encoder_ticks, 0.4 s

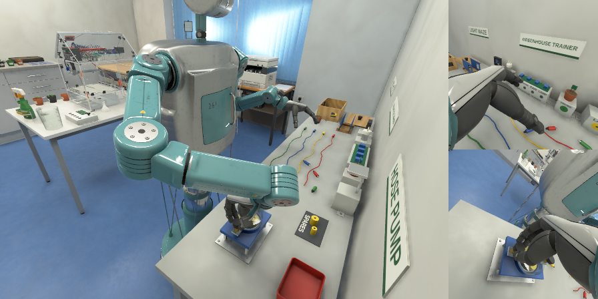R joints 72 48 -83 82 108 -99 -123, 393 -286 114, 0 1 -100, -92 40 0, 19, tips 15 30 124, 24 64 126, 6 64 125. L joints -24 23 20 144 12 -56 79, 396 343 202, 66 -40 -63, -59 -80 -11, 96, tips 15 12 123, 21 -106 124, 4 -106 125. Torso joints 390. Base. Camera 572 -658 575, -46 74 -49, 83 55 4
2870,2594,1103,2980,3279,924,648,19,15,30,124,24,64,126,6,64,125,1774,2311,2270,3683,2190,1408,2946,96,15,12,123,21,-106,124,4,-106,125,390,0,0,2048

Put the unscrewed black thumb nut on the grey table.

2951,2522,983,3016,3186,832,384,5,16,45,120,22,55,123,6,58,122,1775,2312,2272,3686,2192,1404,2947,96,15,12,123,21,-106,124,4,-106,125,388,0,0,2048
